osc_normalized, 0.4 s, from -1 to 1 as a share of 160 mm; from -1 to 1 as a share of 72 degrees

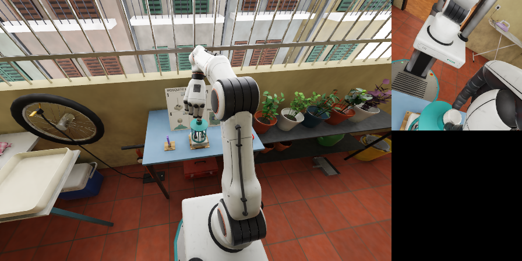R 555 41 1114, 0 0 -100, -96 28 0, 12, tips 22 42 176, 22 91 177, 9 62 103, -14 57 91, -30 56 82. Base. Head -9 49. Camera 19 145 1615, 65 -10 -75, -15 -99 0

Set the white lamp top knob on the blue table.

[0.001, 0.005, 0.000, 0.004, 0.001, 0.376, 1.00, 0.007, 0.017, 0.001, 0.007, -0.019, 0.001, 0.001, 0.004, -0.026, 0.001, 0.006, -0.030, 0.001, 0.012, -0.023, 0.000, 0.000, 0.000, 0.000, 0.000]
